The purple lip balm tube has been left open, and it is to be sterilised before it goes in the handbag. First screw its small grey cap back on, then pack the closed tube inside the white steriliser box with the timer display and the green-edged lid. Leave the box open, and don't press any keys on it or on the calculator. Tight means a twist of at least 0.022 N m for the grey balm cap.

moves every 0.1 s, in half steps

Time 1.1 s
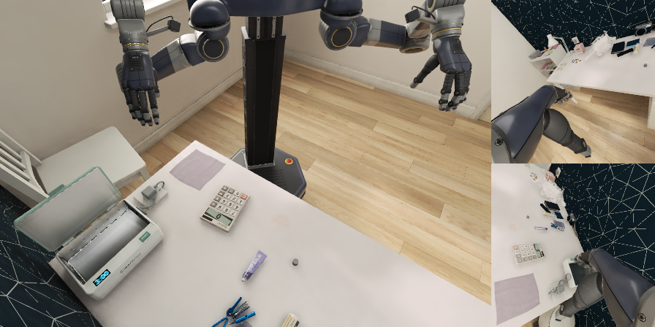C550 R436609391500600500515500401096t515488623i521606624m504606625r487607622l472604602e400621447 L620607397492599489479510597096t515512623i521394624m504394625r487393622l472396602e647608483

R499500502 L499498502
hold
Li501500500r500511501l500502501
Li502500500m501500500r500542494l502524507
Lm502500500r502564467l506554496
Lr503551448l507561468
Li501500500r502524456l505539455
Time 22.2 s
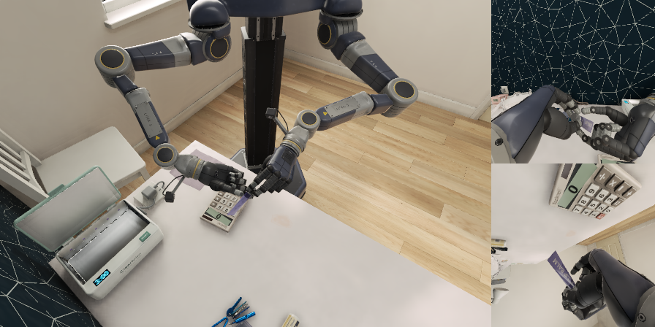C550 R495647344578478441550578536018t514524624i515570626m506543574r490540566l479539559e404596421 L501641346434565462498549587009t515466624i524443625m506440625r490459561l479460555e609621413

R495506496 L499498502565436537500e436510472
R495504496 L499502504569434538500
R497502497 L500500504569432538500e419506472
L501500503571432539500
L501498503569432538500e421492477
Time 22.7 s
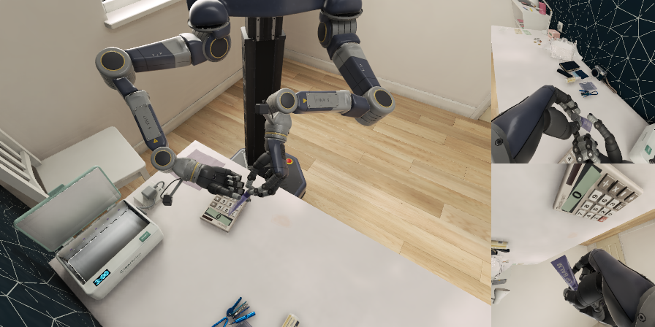C550 R493648343578478441550578537018t514524624i515570626m506543574r490540566l479539559e405597420 L501641345434564462437480575009t515466624i524443625m506440625r490459561l479460555e590624407

L500498504564438534500
L500498504539462521500
L501500503514488507500
L502498501
hold
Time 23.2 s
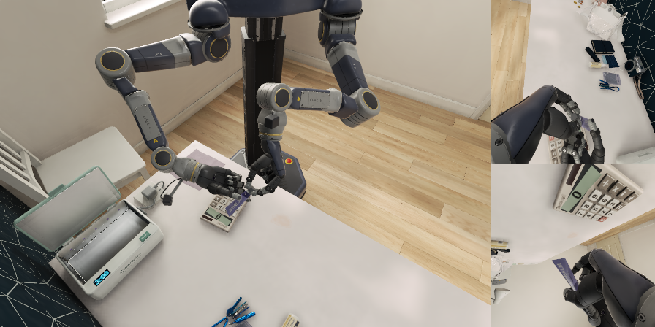C550 R493648343578478441550578537018t514524624i515570626m506543574r490540566l479539559e405597420 L501641346434565463425449543009t515466624i524443625m506440625r490459561l479460555e580622404

hold
hold
R502498505t501505500i500494500
R504498508
Ri500494500
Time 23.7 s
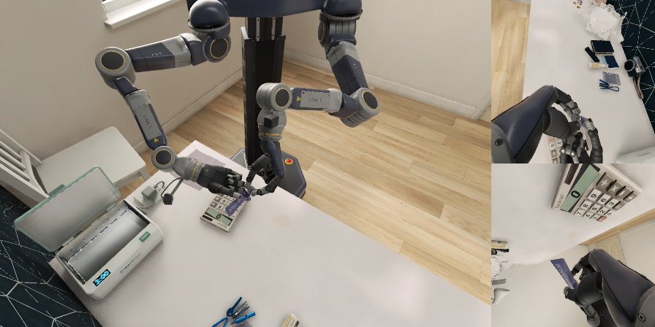C550 R494648343578478441550578537012t515528624i515565626m506543574r490540566l479539559e404597421 L501641346434565463425449543009t515466624i524443625m506440625r490459561l479460555e580622404

R503498503t500504500i500494500
Ri500494500
Rt500503500i501493500
Rt500504500i501493500
Rt500504500i501493500
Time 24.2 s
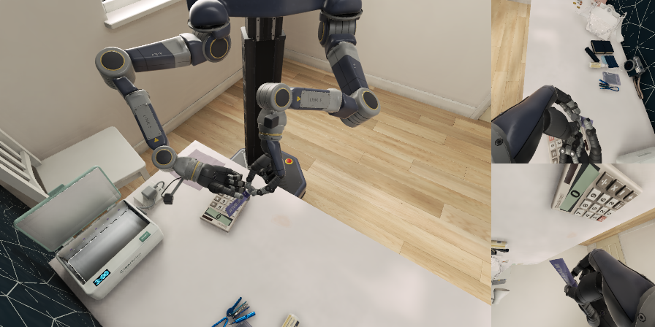C550 R494648343578478441550578537005t515531625i516558627m506544574r490540566l479539559e404597421 L501641346434565463425449543009t515466624i524443625m506440625r490459561l479460555e580622404

Rt500503499i500495498
Rt501509497i502489495m500500498r500500498l500500499
Rt502516495i503484493m500500497r500500497l500500497
Rt502518494i503484493m500500497l501500497
Rt502518494m500500497r500500497 L501498503498502499500
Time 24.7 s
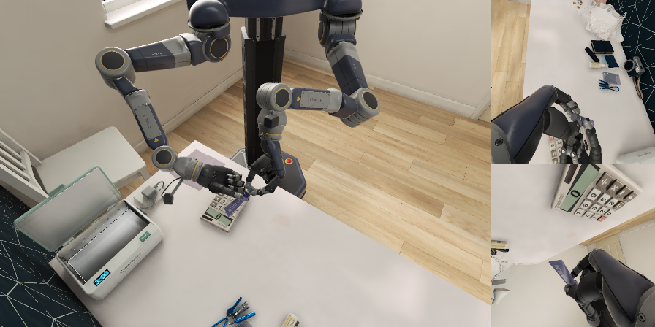C550 R494648343578478441550578537003t515532624i516555625m506544571r490540563l479539557e405597421 L501641346434565463425450543009t515466624i524443625m506440625r490459561l479460555e580622404

Rm500500497r500500497l501501498 L501498503488512493500i499503499
Rm500500497l500500498 L503498503473526486500m500504499l500500499
Ri503483493m500500497r500500497l500500498 L504498501455542477500r500499499e548502509
Rm500500497l500500498 L504498501442554468500
L503498503437560464500t500494499e568502519
